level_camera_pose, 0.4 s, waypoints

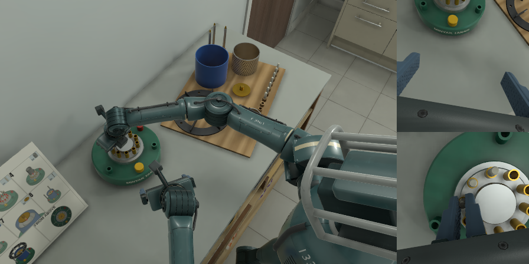R -282 1007 669, -28 94 20, 58 0 81, 8. L -79 867 444, -24 76 61, 93 0 37, 110. Base. Camera 1127, 1 81 59, 100 -2 0
R430752417472594520558500581008 L480717361476576561593500537110 B500500500

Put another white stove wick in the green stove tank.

R430752417472594520558500581023
